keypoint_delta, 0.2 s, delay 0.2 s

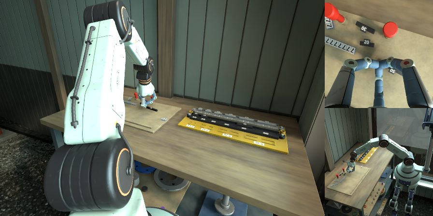R -87 382 930, -1 94 35, 74 24 -63, 0, tips 0 -7 134, 7 4 134, -7 4 134. Base. Camera 414, 0 40 92, 100 0 0

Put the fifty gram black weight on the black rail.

R522488478500500499500500499t500502498i497498497m503498497
